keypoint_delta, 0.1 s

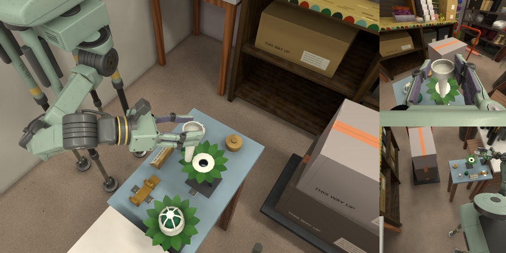R -5 546 394, 92 31 25, 29 -7 -95, 52. Base. Camera 1669, -1 81 59, 100 1 0

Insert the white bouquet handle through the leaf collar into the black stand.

R520524497513468492503476508 B500500500
